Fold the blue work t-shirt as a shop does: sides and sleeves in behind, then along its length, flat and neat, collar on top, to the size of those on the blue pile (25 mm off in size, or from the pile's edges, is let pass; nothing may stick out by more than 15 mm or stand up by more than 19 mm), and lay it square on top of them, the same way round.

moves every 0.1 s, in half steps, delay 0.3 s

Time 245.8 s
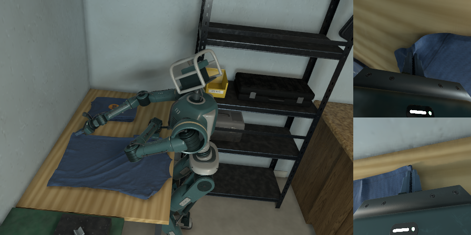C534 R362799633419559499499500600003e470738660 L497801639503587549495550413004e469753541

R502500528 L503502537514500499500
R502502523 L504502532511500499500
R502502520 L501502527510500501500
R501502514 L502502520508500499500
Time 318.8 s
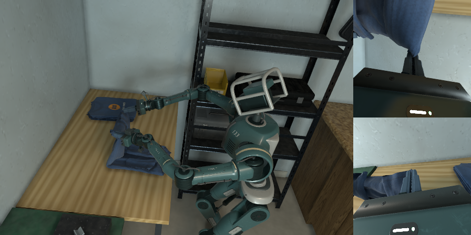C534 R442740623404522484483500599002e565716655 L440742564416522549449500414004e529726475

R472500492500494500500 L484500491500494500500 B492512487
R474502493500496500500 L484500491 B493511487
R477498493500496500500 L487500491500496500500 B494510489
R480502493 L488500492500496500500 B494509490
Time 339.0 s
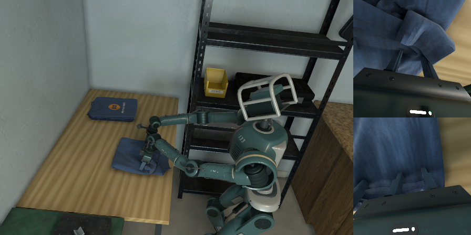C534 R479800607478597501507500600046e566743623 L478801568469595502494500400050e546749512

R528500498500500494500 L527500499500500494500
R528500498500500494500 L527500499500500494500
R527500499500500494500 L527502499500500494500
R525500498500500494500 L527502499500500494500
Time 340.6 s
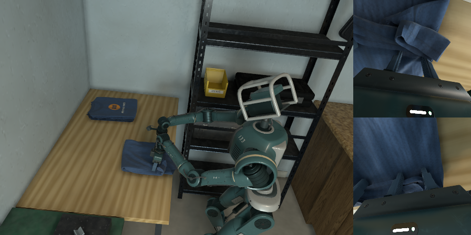C534 R497800606488599501507500600046e574746634 L495801568481598501493500400050e550758508

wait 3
R500498500 L500498500
R500496500 L500496500
R500492500 L500492500
R500490500 L502490501
R503490500500500497500 L507490501500500497500
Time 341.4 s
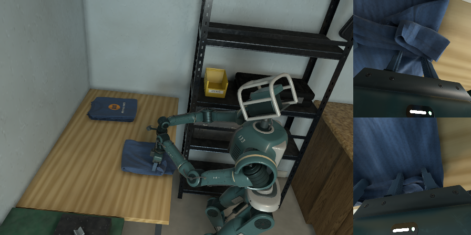C534 R497800606488599501507500600046e574746634 L495801568481598501493500400050e550758508

R508492499501500496500 L513490500500500494500
R514496499501500496500 L517494499500500494500
R517498499498500496500 L518498497500500494500
R517500499498500496500 L520502498
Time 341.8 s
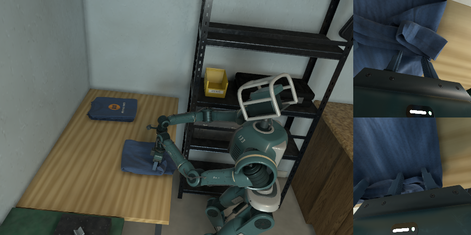C534 R498798606489599501507500600046e574745634 L497799568483599501493500400050e550758508

R517500502 L518500500500500497500
R517500502500500497500 L520500501498500496500
R514500502 L518500500
R513500500 L514500502500500497500
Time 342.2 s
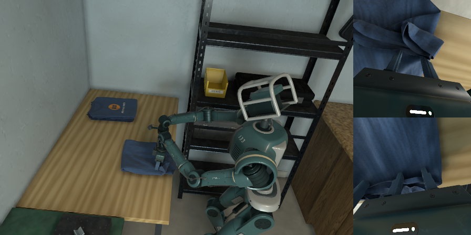C534 R502798606492600501507500600046e576746636 L501799568486599501494500400050e551759507

R511500502 L513502500
R507500501 L510500501
R506500500 L507500501
hold
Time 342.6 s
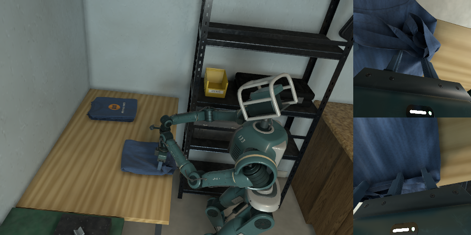C534 R505798607493600500507500600046e578746638 L504799568488599501494500400050e552761507

hold
hold
hold
hold
hold
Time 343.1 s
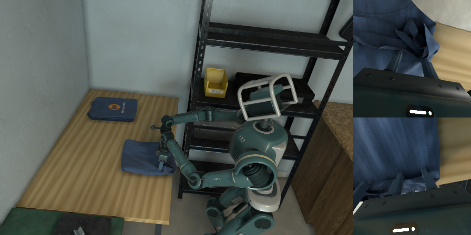C534 R505798607493600500507500600046e578746638 L505799568488599501494500400050e552761507

hold
R503500500501500498500 L503500500
R506500500 L506500500
R508498499 L510500498501500498500
R511498502498500499500 L513498498
R514498502 L514498499500500497500
R517500502500500497500 L517498502
R518500500 L520498501e500504494
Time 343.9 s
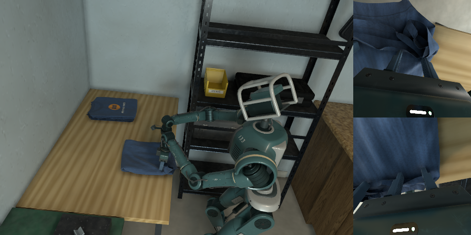C534 R507797607493600500507500600046e579746639 L507799568488599501494501400050e553762506

R520500498 L521500500498500499500e498504490
R518498500 L520500498
R518498500 L521498500500500497500
R518498500 L520498501
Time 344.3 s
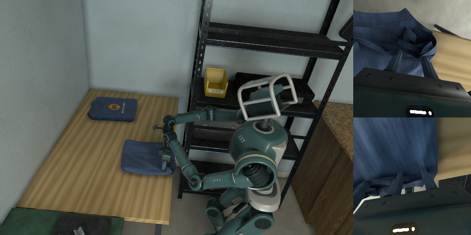C534 R511797607495600500507500600046e581746641 L511798568489599501493500400050e553763505

R518500500 L518500500e498502493
R516500500 L516500500e493498489
R513500500 L513500500e494498492
R510500501 L510498501
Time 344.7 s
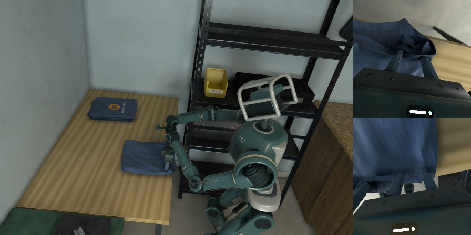C534 R515797607494600500507500600046e584747643 L515798568491600500493500400050e554765504

R507500501 L507500501500500497500
R504500501
L502500501
hold
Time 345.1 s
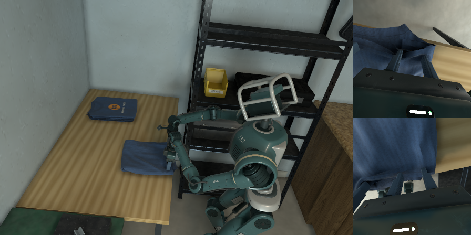C534 R517797607495600500507500600046e585747644 L517798568492600500493500400050e553765503

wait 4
R503500500 L503500500
R506500500 L508500499
R513500500 L514500499500500503500
R518498500 L517498499
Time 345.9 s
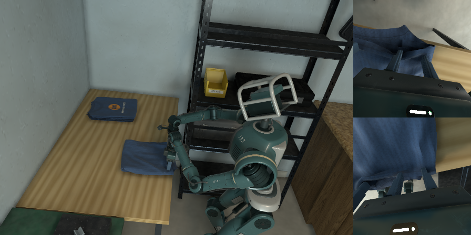C534 R517797607495600500507500600046e586747645 L518798568492600501493500400050e553765503

R523496498500500503500 L520498498500500503500
R524496500500500506500e521492518 L523496498500500503500e499506489
R524492500500500506500 L523492498500500506500e495502485
R521486503500500506500 L521486497501500508500e493500486
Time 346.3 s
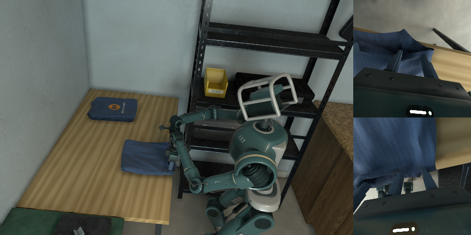C534 R521797607494600500507500600046e588747647 L521798568490599501493500400050e555767502

R516480503501500508500 L517480499501500508500
R509476502501500508500 L508476497501500508500
R505474504501500508500 L503474497499500507500
R502474504500500506500 L500474497500500506500e485486495
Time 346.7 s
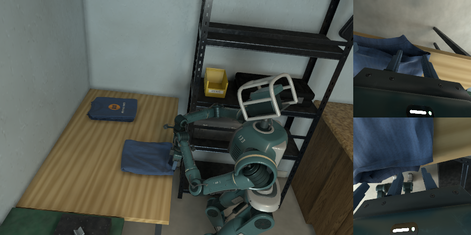C534 R525794607489599501507500600046e593745651 L526795568485599501493500400050e554767500

R499478504499500504500 L498476499e481482494
R497480503500500503500 L497480497500500503500e483484496
R500486503 L498486499e485486495
R500490503 L497490500e487486497
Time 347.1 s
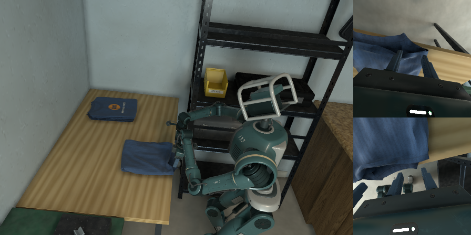C534 R526789608484599501507500600046e595743653 L526789567480598502493500400050e551765499

R500494500
L498498499
R500500500
hold
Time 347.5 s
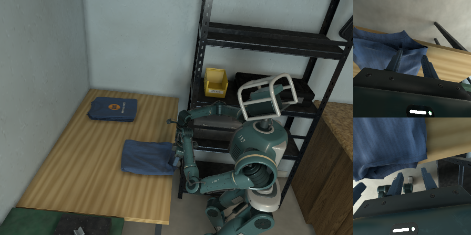C534 R526786609483599501507500600046e595742653 L525787567480598502493500400050e549762498

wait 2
R502500501500504503500 L502500501500496503500
R502500501498508506503 L503500500502492504500e494496495
R503500503498512509500 L504500498505488507500e488492487
R505502504497518510503 L503500497505482510503e486490485
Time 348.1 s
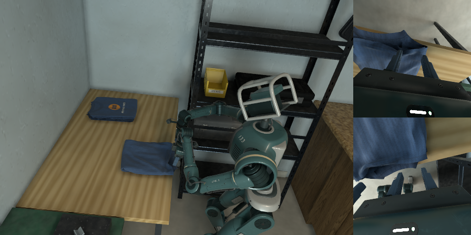C534 R526786609483599501507500600046e595742653 L525787567480598502494500400050e549762498

R506502502495522512500 L505502497507478511500e488490487
R505500504495524515504 L505502497507476511500e489492485
R505502504495526515500 L505502497509474511500e490492487
R503504505493530515503 L504502495511472512503e493494486
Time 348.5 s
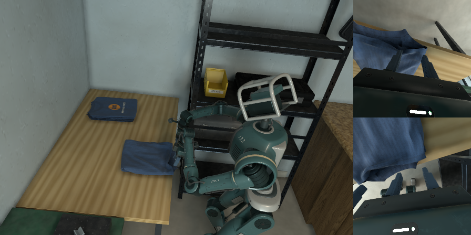C534 R526786609477597501518503598052e599743655 L526787567474596502504503400053e547760495

R503504505491530516500 L504504495512470513500
R503504505491528516503 L504504495512470513500
R503504505490528515500 L504506495512472513500
R502506507488528516503 L504504495512472513503
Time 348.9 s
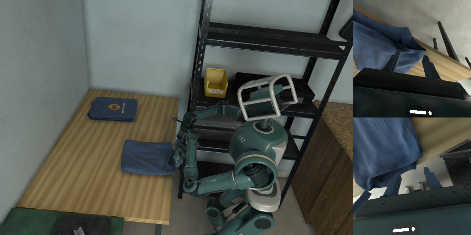C534 R527787610467594502536511593059e604743657 L527788566465594503523511403056e546760493

R500506506488528516500 L501506496514472512500
R500504506488528516503 L503506497515474513500
R500504506487528515500 L501506496515474513500
R500506506485526514503 L501506496516474512503
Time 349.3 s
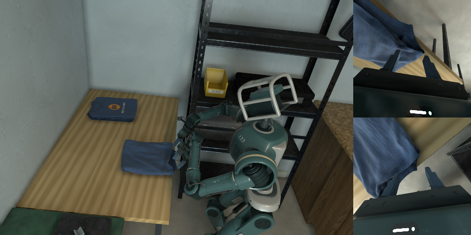C534 R528788612455589503554525580065e610744658 L528789565455589503543525413059e548763492

R500508506485526514500 L500506497516472512500
R500508506484526515503 L500508497516474512500
R499508504484526515500 L498508499518474513500
R498508506484526515503 L498510496518474513503
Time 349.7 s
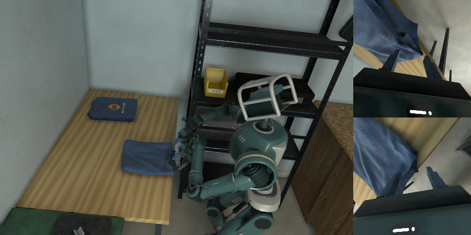C534 R528789613448585503564537567071e615745659 L528790564448585504555537425062e551767491

R495510506483526514500 L495510496519476511500
R493512508483526514503 L495510496521476513500
R492512506481524516500 L495512496521476513500
R492514506481524516503 L497514497522476511503
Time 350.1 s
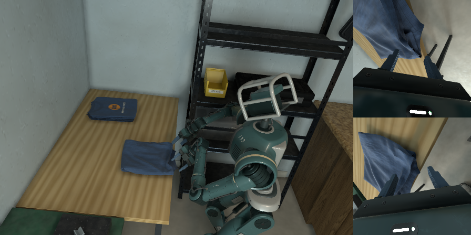C534 R527791614439579504571553546077e620746659 L528792563439579504564553445065e555771490

R491514508480524514500 L494514498522476511500
R489514507480522514500 L494514498522478511500
R489514507480522514500 L493514496522478511500
R489514507481520513504 L493514496521480510500
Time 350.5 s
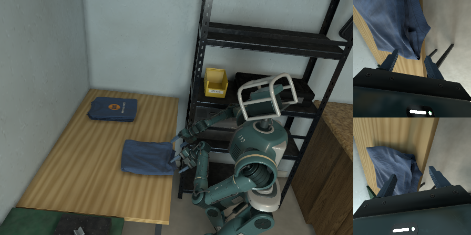C534 R525794615431573505571566525083e624749658 L527794563432573505567566466068e559775488

R490514505482518511500 L494514498519482508500
R492510503485514508500 L494510498516486509503
R495508503489510507500 L496508499513490506500
R496504502493508505500 L496506499509494502500
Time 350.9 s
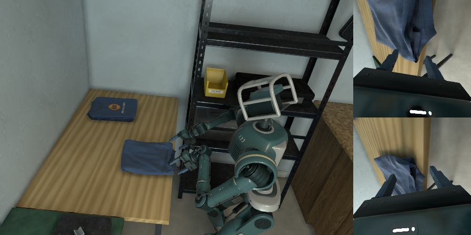C534 R523796617426567505567574507087e626753656 L526797562426568505566573485068e563778487

R497504500496504502500 L497504500504496501500
L500500500
hold
hold
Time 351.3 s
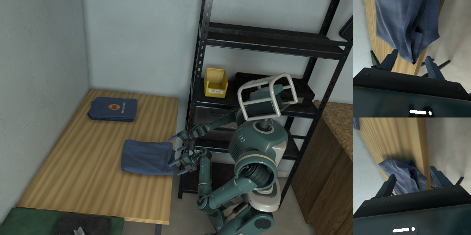C534 R522798617424565505564576496087e627755655 L525799562424565505564576496071e564779486

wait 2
R499502502500500500503 L497502500
R496506502500500500504 L497506500
R492510501 L494510500
R492512501 L493514499
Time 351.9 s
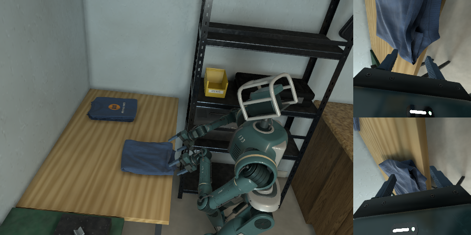C534 R522798617424565505564576496087e627755655 L525799562424564505564577496071e564779486

R492516501 L493518499
R494520500 L494520500
R496524499 L497522500
R497526500 L500522500
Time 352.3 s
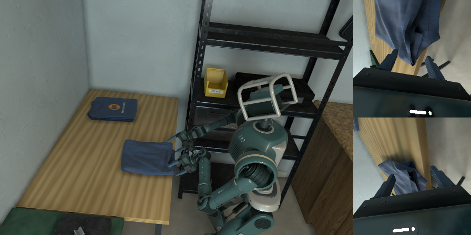C534 R521800618424565505564576496091e626756654 L523801562424564505564577496071e565779485

R499524502 L500522500
R500522500 L500520500
R500522500 L500518500
R500518500 L500514500
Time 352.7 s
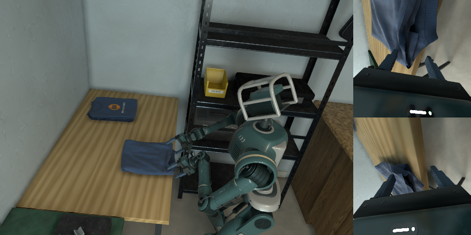C534 R519805618424565505564576496091e626759653 L523805562424564505564577496071e566780485

R500514500 L500510500
R501510498 L500508500
L500504500
hold
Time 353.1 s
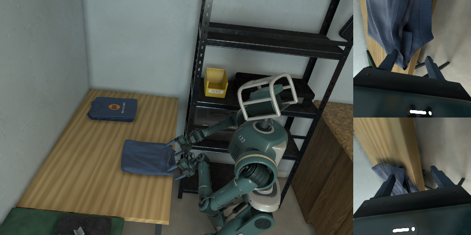C534 R519809618424565505564576496091e626760651 L523809562424564505564577496071e566780485

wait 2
R499502502 L500502500
R499504502 L500504500
R500506500 L500506500
R500506500 L500506500
